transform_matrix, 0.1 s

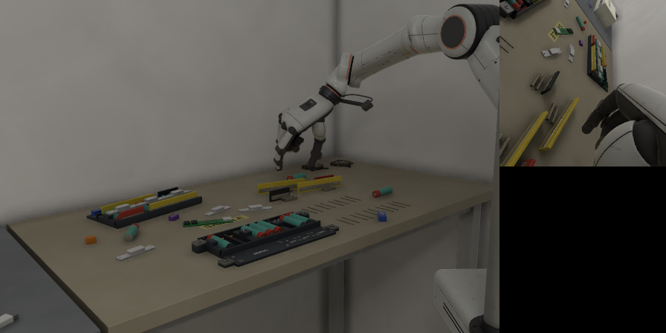R 615 440 866, 26 18 -95, -51 86 2, 56, tips 21 13 177, 21 119 178, 9 62 105, -14 57 94, -31 55 85. Base. Camera -748 472 1149, 98 7 -21, 6 -100 -3
matrix: -0.821 -0.506 0.265 0.615 -0.473 0.862 0.180 0.440 -0.320 0.023 -0.947 0.866; gripper: 0.056; thumb: 0.021 0.013 0.177; index: 0.021 0.119 0.178; middle: 0.009 0.062 0.105; ring: -0.014 0.057 0.094; little: -0.031 0.055 0.085
base: 0.000 0.000 0.000

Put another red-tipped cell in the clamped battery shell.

matrix: -0.744 -0.615 0.262 0.651 -0.569 0.788 0.233 0.438 -0.350 0.024 -0.936 0.863; gripper: 0.057; ring: -0.014 0.057 0.093; little: -0.030 0.055 0.084
